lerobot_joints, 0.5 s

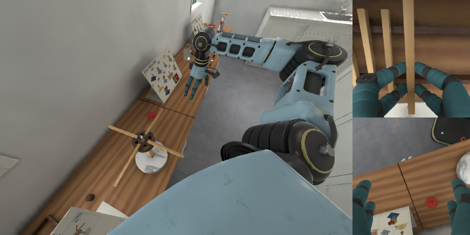R joints 116 76 -116 103 -84 89 100, 442 -389 339, -1 0 -100, -26 97 0, 112, tips 18 -66 131, 19 67 131, -19 66 131, -19 -66 131. L joints 49 94 -100 81 -76 40 -80, 261 606 81, 1 0 -100, 50 -87 0, 6, tips 19 10 130, 19 -13 130, -19 -12 131, -19 11 130. Torso joints 820. Base. Camera 113 -40 740, 48 -33 -81, -56 -83 0
{"right_j1.pos": 116.4, "right_j2.pos": 76.2, "right_j3.pos": -116.2, "right_j4.pos": 103.2, "right_j5.pos": -83.9, "right_j6.pos": 88.5, "right_j7.pos": 100.5, "right_grip.pos": 100, "right_thumb_x.pos": 18.3, "right_thumb_y.pos": -66.3, "right_thumb_z.pos": 131.3, "right_index_x.pos": 18.6, "right_index_y.pos": 66.6, "right_index_z.pos": 131.5, "right_middle_x.pos": -18.6, "right_middle_y.pos": 65.8, "right_middle_z.pos": 131.5, "right_ring_x.pos": -18.6, "right_ring_y.pos": -65.8, "right_ring_z.pos": 131.1, "left_j1.pos": 49.2, "left_j2.pos": 93.6, "left_j3.pos": -100.0, "left_j4.pos": 80.9, "left_j5.pos": -75.5, "left_j6.pos": 40.3, "left_j7.pos": -79.7, "left_grip.pos": 6, "left_thumb_x.pos": 18.6, "left_thumb_y.pos": 9.8, "left_thumb_z.pos": 130.5, "left_index_x.pos": 18.6, "left_index_y.pos": -12.7, "left_index_z.pos": 130.5, "left_middle_x.pos": -18.6, "left_middle_y.pos": -11.6, "left_middle_z.pos": 130.5, "left_ring_x.pos": -18.6, "left_ring_y.pos": 11.1, "left_ring_z.pos": 130.1, "t1.pos": 820.2, "forward.pos": 0.0, "left.pos": 0.0, "turn_left.pos": 0.0}

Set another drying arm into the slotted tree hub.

{"right_j1.pos": 116.4, "right_j2.pos": 76.2, "right_j3.pos": -116.2, "right_j4.pos": 103.2, "right_j5.pos": -83.8, "right_j6.pos": 88.5, "right_j7.pos": 100.4, "right_grip.pos": 100, "right_thumb_x.pos": 18.2, "right_thumb_y.pos": -66.2, "right_thumb_z.pos": 130.9, "right_index_x.pos": 18.6, "right_index_y.pos": 66.5, "right_index_z.pos": 131.5, "right_middle_x.pos": -18.6, "right_middle_y.pos": 65.9, "right_middle_z.pos": 131.0, "right_ring_x.pos": -18.6, "right_ring_y.pos": -65.9, "right_ring_z.pos": 131.0, "left_j1.pos": 54.1, "left_j2.pos": 96.2, "left_j3.pos": -86.1, "left_j4.pos": 102.5, "left_j5.pos": -93.7, "left_j6.pos": 57.8, "left_j7.pos": -43.4, "left_grip.pos": 0, "left_thumb_x.pos": 18.6, "left_thumb_y.pos": -1.8, "left_thumb_z.pos": 125.0, "left_index_x.pos": 18.6, "left_index_y.pos": 6.2, "left_index_z.pos": 121.2, "left_middle_x.pos": -18.6, "left_middle_y.pos": 7.0, "left_middle_z.pos": 121.4, "left_ring_x.pos": -18.6, "left_ring_y.pos": -5.6, "left_ring_z.pos": 121.9, "t1.pos": 820.2, "forward.pos": 0.0, "left.pos": 0.1, "turn_left.pos": 0.0}
